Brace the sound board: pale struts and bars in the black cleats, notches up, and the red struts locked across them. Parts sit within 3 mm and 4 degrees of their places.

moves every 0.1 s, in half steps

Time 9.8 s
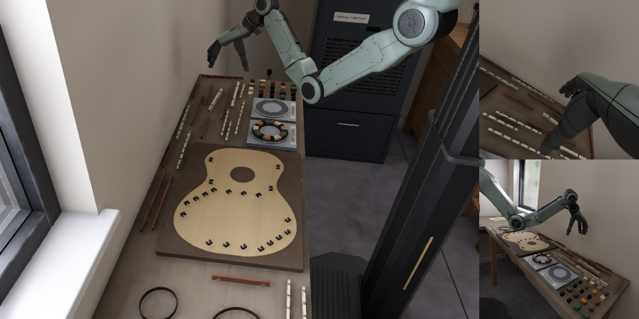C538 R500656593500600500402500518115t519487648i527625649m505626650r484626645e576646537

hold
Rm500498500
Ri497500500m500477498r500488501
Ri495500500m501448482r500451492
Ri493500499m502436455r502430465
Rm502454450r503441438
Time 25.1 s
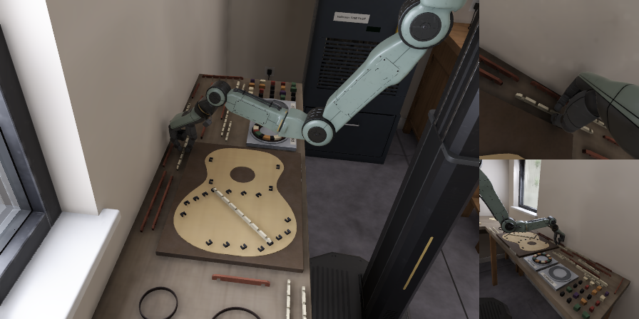C538 R462709529499600500402499521000t519541648i522568649m508552589r487549579e573661499

R500512500t500502500i500499500m500500498r500500498
Ri500497499m501500496r500500496
Rt500500501i500502500m500500501r500499501
hold
Rr500500503
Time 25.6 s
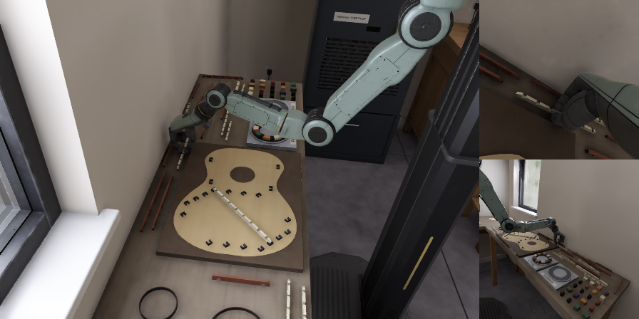C538 R462710529499600500402499521000t519543649i522570650m508552589r487548579e574661498

Rt500501500i500499501
R500502500t500505500i500497501
Ri500496500
R500502500502500499500t500505500i501494500
Rt500502499i500496499
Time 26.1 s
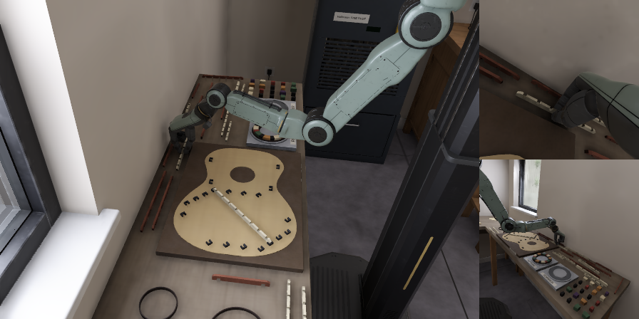C538 R462710528499600500402499521000t519546649i522568651m507552590r487549580e573661498

Rt500505498i501493498m500500498r500500498
R500500500t501508497i502491496m501499496r500500496
R500494500
R500486500t501509497m500500496r500500496
R500476500m500500496r500500497
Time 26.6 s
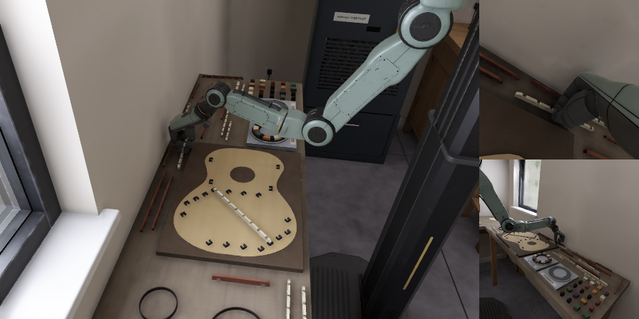C538 R462708529500600501402500521000t519547649i522567650m508552586r487549576e573661498

R504468495t501508498m500500496r500500497
R509458478500496500500m500500496r500500497
R518454458500490500500
R527454437500486500500m500500496r500501497
R535462421500484500500
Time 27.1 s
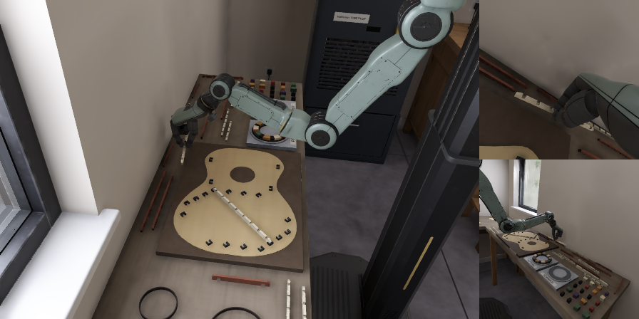C538 R465697520499600501401499515000t519547649i523567650m508552580r487549571e576662495

R539472413500480500500m500501497r500501497
R539484410498478501500
R540494407498478501500m500501498r500501498
R541500408500476500500
R541502408500474500500
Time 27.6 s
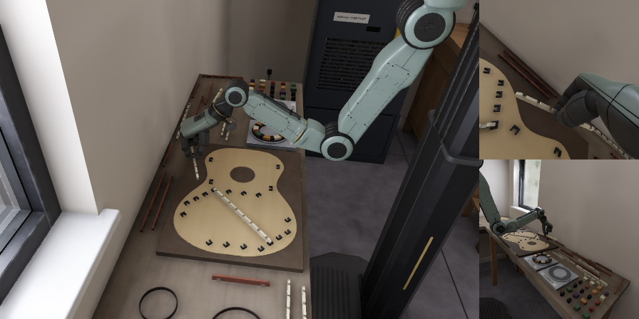C538 R476693495497600502400497495000t519547649i523567650m508553576r487551568e587667488

R540500407498474501500
R540502407498474501500
R541502408498476501500
R541502408498476501500
R541502408497476500500
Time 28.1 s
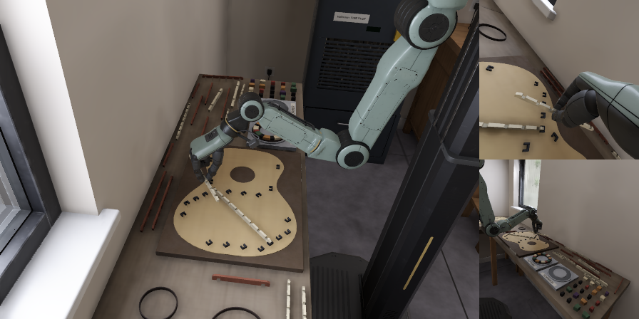C538 R487693469495600501404495471000t519547649i523567650m508553576r487551568e597670483

R539502410497476500500t502508498m500501500r499501500
R539506410498478501500
R539512410498480501500
R535518418498482501500
R529528433498486501500
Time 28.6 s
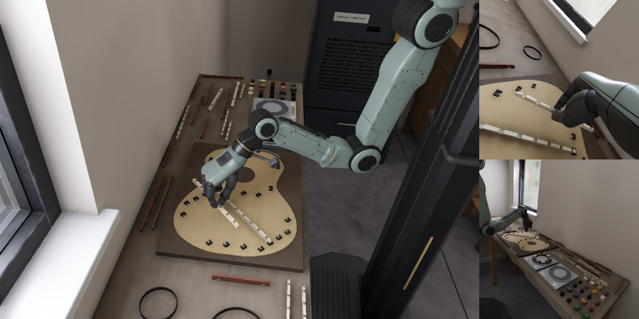C538 R497695444494600500412494453000t520547649i523567650m508554576r486552568e604671480

R521534451497492500500
R509532476497496500500
R502524493
R503514500
hold
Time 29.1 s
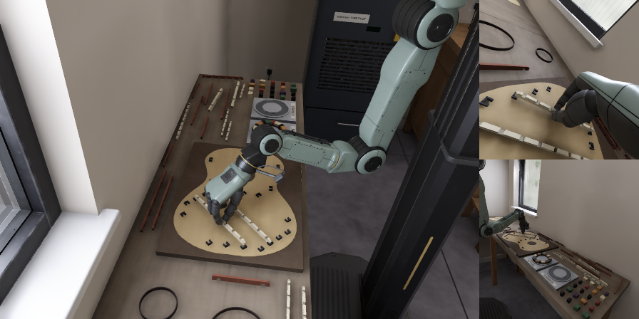C538 R500703437494600498414494449000t520547649i523567650m508554576r486552568e607672480

hold
hold
hold
R497500500502502499500
R497500500504502499500
hold
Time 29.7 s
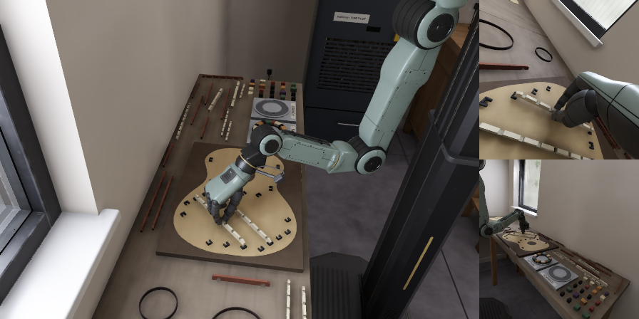C538 R500703438494600500414495450000t520547649i523567650m508554576r486552568e606672479

R500500500502502499500t502509497i500492498
hold
R500504500
R499506498
R499506498
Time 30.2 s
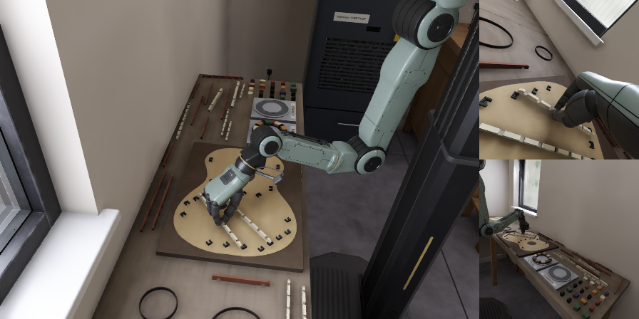C538 R500703437495600500413496451000t520548649i522568651m508554576r486552568e606672479

R500506500
R500508500
hold
hold
hold
R503496500
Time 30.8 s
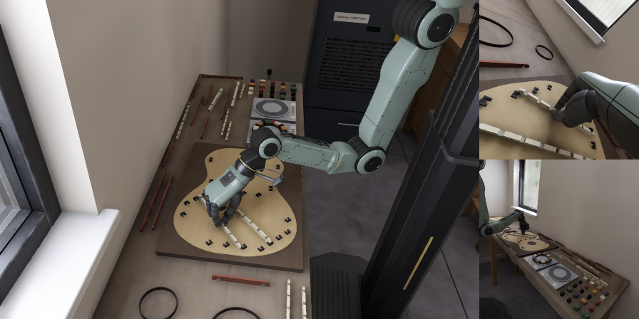C538 R500705437495600500413496451000t520548649i522568651m508554576r486552568e606672479

R501494502
R500494500
hold
R500498500
R500498500
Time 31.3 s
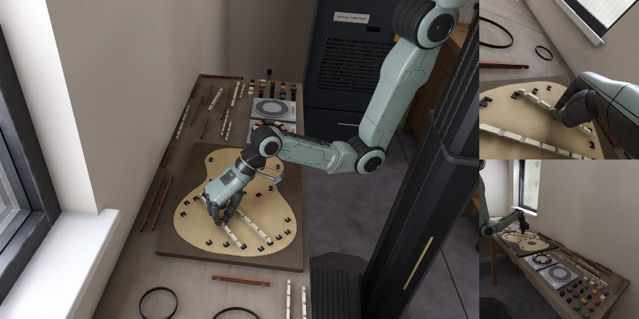C538 R500703437495600500413496451000t520548649i522568651m508554576r486552568e606672479

hold
hold
R501498502498496504500
R502498503493492508500
R502498503493492508500
R504498502494492509500
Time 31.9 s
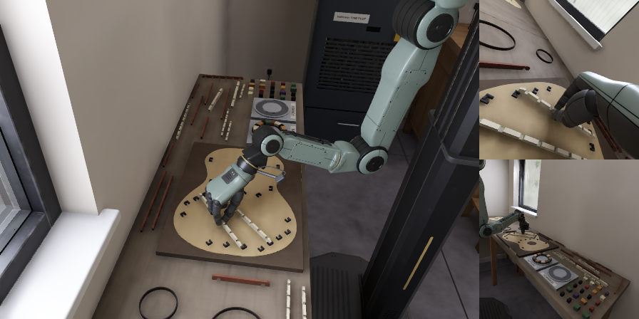C538 R500703438490599497416490447000t520548649i522568651m508554576r486552568e609672480

R504498502493492508500t501507498i502490497
R502500503493492508500
hold
R500504500498498501500
R499506498
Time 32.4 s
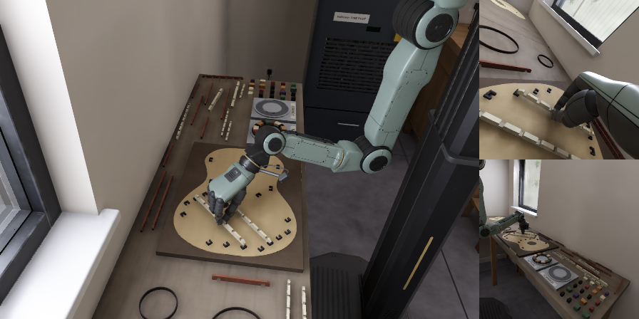C538 R500703438485599492420483443000t520547649i522567651m508554576r486552568e612672481

R499508498
R499508498
R500506500
hold
hold
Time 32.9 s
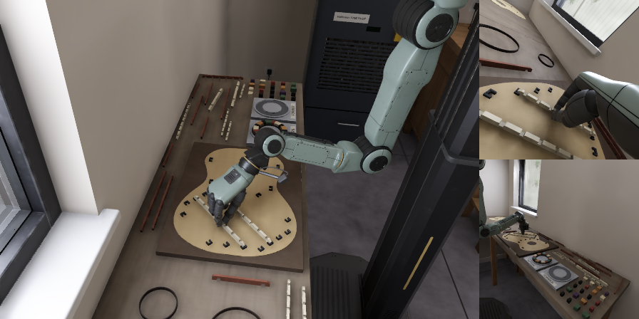C538 R500704437485599492420483443000t520547649i522567651m508554576r486552568e612672481

R500500500
R500498500
R503498500500502500500
hold
R503500500
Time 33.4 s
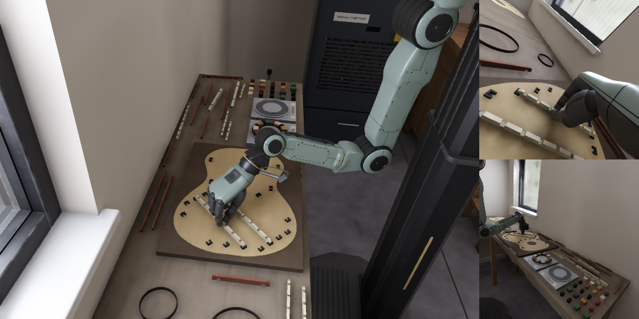C538 R500704438485599492419483444000t520547649i522567651m508554576r486552568e612672481

R502502499
R500504500499500498500
R500504500498500497500
R500504500498500497500
hold
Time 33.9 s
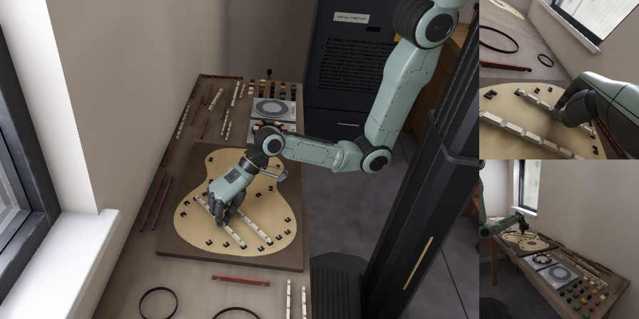C538 R500704438487599491419484444000t520547649i522567651m508554576r486552568e612672481

hold
Rt500504499i500495499
Rt500499500i500499500
Ri500500499
Ri500500499
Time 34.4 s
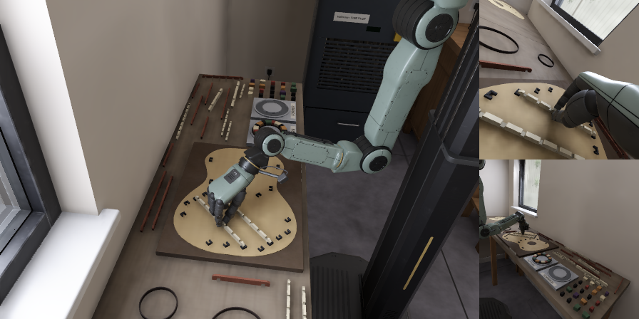C538 R500704438487599491419484444000t520547649i522569651m508554576r486552568e612672481

Rt500498500i500501499
Ri500501500
Rt500493500i500504500m500500501r500500501
Rt500491501m500501504r500498505
Rt500490501m500498508r501497508
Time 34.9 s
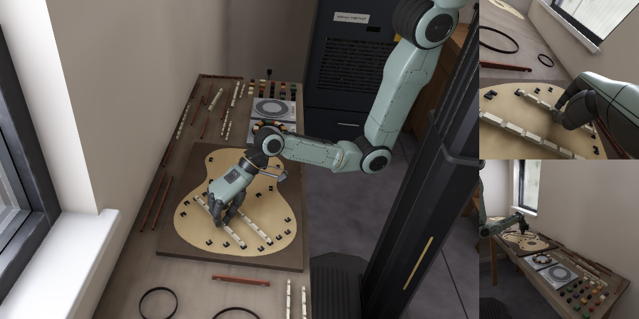C538 R500704437487599491419484444000t520545648i522573651m508554577r486551569e612672481

Rt500491501i499500500m500496507r501497508
Rt500492501m500499507r500499506
Rm500500506r500500504
Rm500501504
Rm500500503
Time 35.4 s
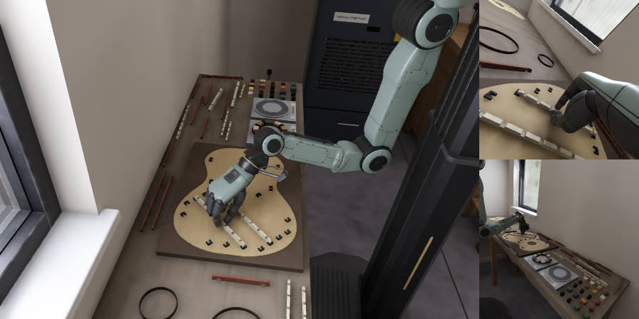C538 R500704437487599491419484444003t520540648i521573651m508552589r487548579e612672481

Rr500500501
R500504500502502499500t500494502
R497502500506506495500
R496500498508508491500
R495500496508508491500
R496500498506506495500t499498501
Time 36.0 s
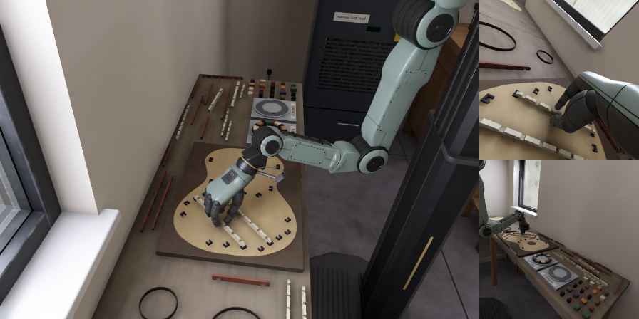C538 R500704437492600496415491448007t520536649i521573651m508552590r487548580e608672480

R497498500503502498500
Rt499501500
Rt500503499
Rt500504499
Rt501508499i501495500
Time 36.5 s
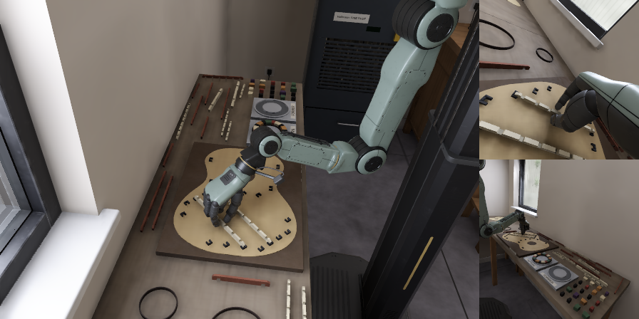C538 R500704437493600498415493448005t519539649i521573651m508552590r487548580e607672480

Ri501493500
Rt500506500i501493500
Rt500505500i501493499
Rt500501500i501496499
Rt500504498i501493498m500500498r500500499
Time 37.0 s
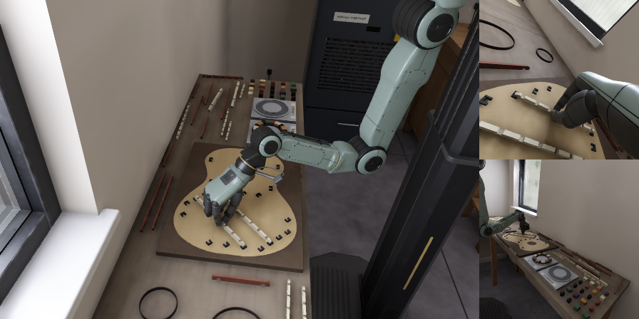C538 R500704437493600497415493448000t520544649i522566651m508552590r487548580e607672480

Rt501508497i501491497m500499496r500500496
Ri501492497
R500502500t501509497i501491497m500500496r500500496
R500504500m500500496r500500497
Rm500500496r500500497
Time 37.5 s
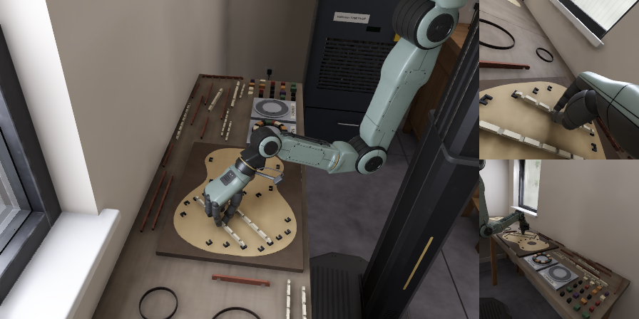C538 R500705437493600497415493448000t520545648i522565651m508552583r487549574e607672480

Rt501508498m500500496r500501497
hold
Rm500500496r500501497
hold
Rt501504499i501496499m500500499r500500499
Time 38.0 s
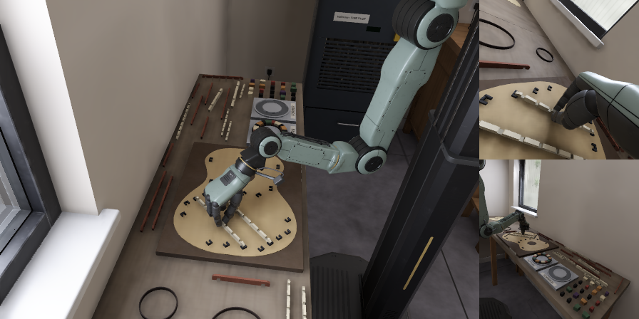C538 R499704437493600497415493448000t520545649i522565651m508552578r487550570e607672480

Rt500500499i500499500m500500502r500500502
Rt500499500i500501500
Rt500499500
Rt500499500i500501499
Rt500499500i500501500
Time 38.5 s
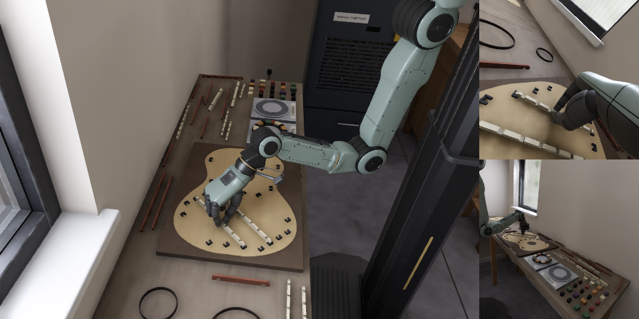C538 R500704437493600497415493448000t519542649i522566650m508552580r486550572e607672480

Rt500495500i499506500m500500501
Ri499506500m500501504r500499504
Rm500501505r500499505
Ri500502500m500501505r500499506
R500498500
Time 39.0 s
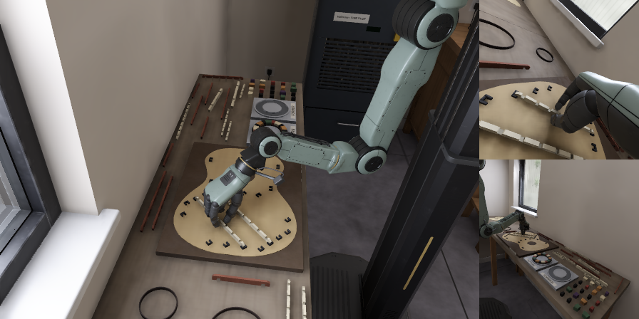C538 R500704437493600497415493448005t519538649i521572650m508553586r487548578e607672480

R500492500m500500503
R500482500t500501500r500500501
R500476500m499500502
R508470491500502500500t500502500m499500502
R519460475500506500500
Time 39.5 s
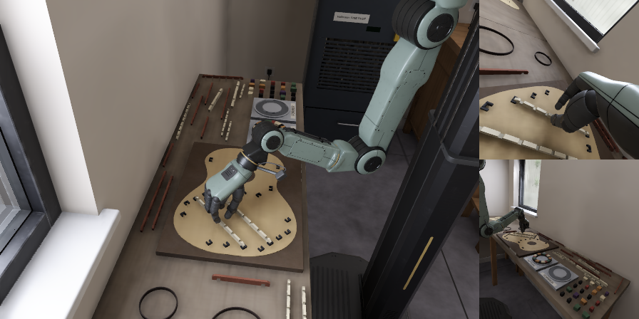C538 R501698436493600497414492450004t519539649i521573650m508553589r487548579e606672479

R533464455502512499500m500500501
R548474434500518497500
R556486422500520497500
R558494418500522497500
R558498418500526497500
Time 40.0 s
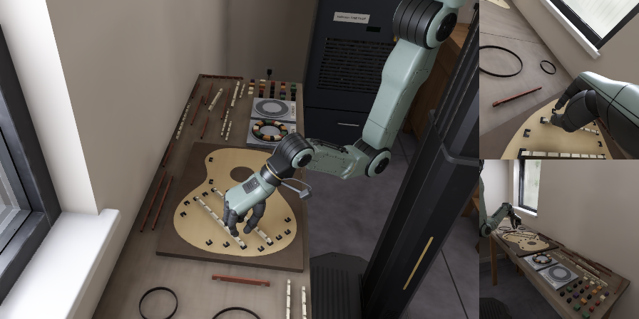C538 R515693416494600500406494467004t519540649i521573650m508553589r487548579e609672477

R559500420500526497500
R558500418500526497500
R558500418499528496500
R557502419499528496500
R558502421499528496500
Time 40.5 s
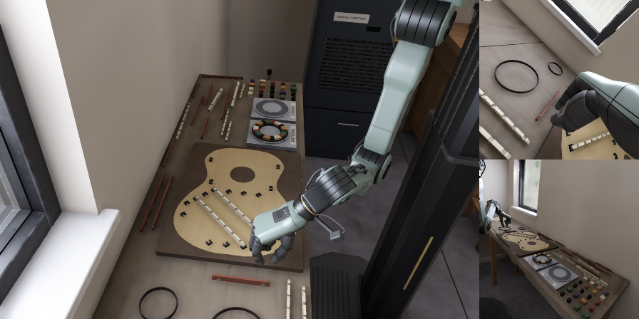C538 R531693393496600501400496493004t519540649i521573650m508553589r487548579e607671467

R559502420498526497500
R558504418498524497500
R558510421499524496500
R555520423500522497500
R548528431500518497500
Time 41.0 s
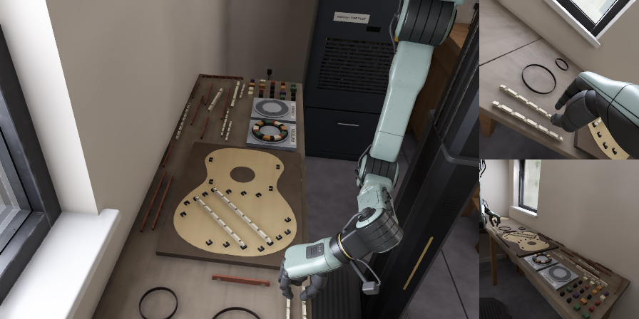C538 R547697371498600501401498516004t519540649i521572650m508553589r487548579e606666449

R540534447498514497500
R525534466499508498500
R510530487499504498500
R503522498
hold
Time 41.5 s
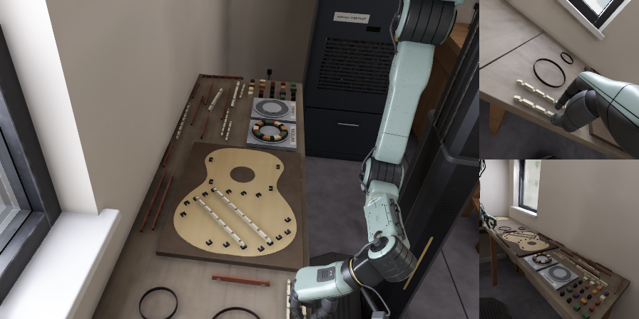C538 R552704365499600500403499523004t519540649i521573650m508553589r487548579e607664443

hold
hold
R499512498t500501499i500497499
R497526500t500504499i500495499m500500498r500500498
R497526500t500501500i500498500m501500500r500500501
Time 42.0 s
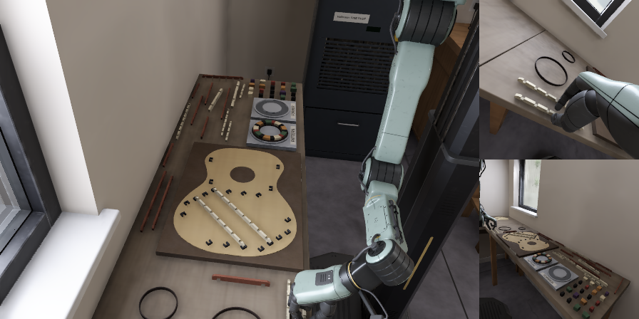C538 R551708365500600500403500522000t519542648i522569650m508553589r487548578e607664443

R500520500499498498500t500503500i500498500m500500498r500500499
R500512500i500498500m500500497r500501497
R500504500500500500500t500499500i500501500m500500501r500500501
Ri500503500
hold
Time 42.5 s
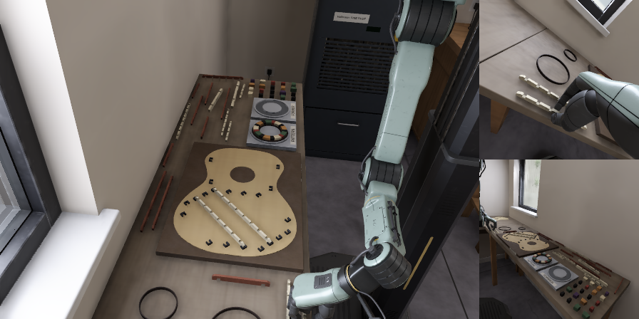C538 R551710365500600500402500522000t519542648i522569650m508552589r487548580e607664444

Rt500501501i500500501
Rt500504501i500497501
Ri500496500
Rt500506500i501494500
Rt500503499
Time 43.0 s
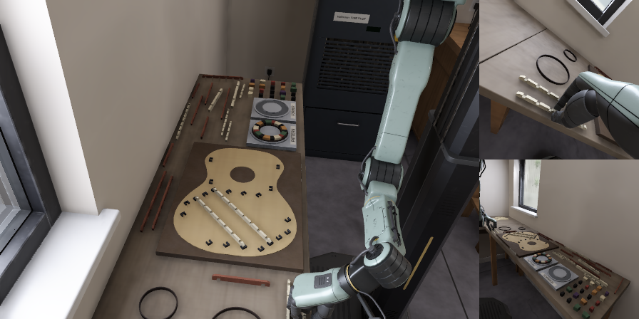C538 R551710365500600500402500522000t519545650i522567651m508553589r487548580e607664444

Rt501506498i501495498m500500499r500500499
R500500500t501509496i501492496m500499496r500500496
R500494500t501509497
R500486500t501509498i502490497m500500496r500500496
R500476500m500500496r500500497
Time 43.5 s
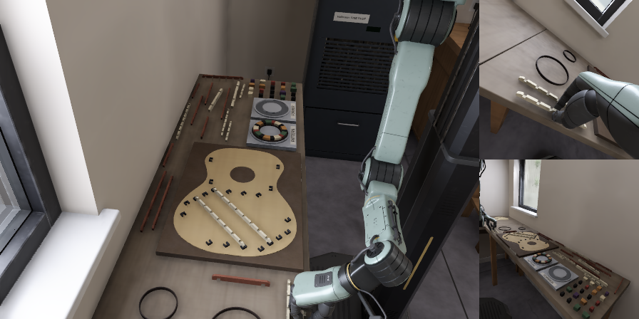C538 R551708365500600500402500522000t519546649i522567651m508552585r487548575e607664444

R497468502m500500496r500500497
R485460517500496500500i501490497m500500496r500500497
R471452535500490500500m500500496r500501497
R454452555501486502500
R439458569501482502500m500500497r500501497
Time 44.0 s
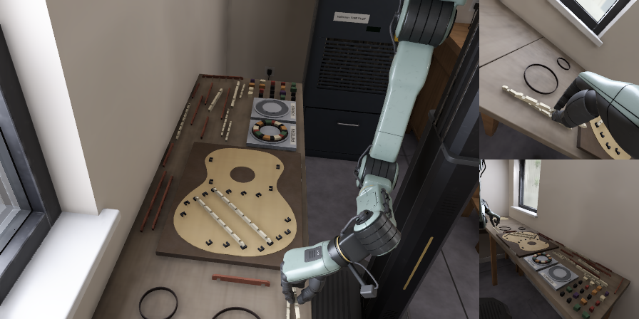C538 R543696374500600500401500513000t519546649i522566651m508552579r487549571e605666448

R432472579501478502500
R431484581500476503500m500501498r500501497
R429492582500476503500
R429496582500474503500
R429500582500472503500t502509497m500501499r500501499
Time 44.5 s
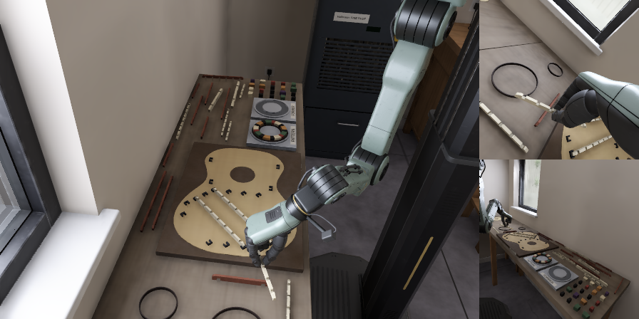C538 R524692397499600500401498489000t519546649i522566651m508553577r487550568e604670464

R430500583499472506500
R430500583499474506500
R429500582500474503500
R429502582500474503500
R429502582500476503500
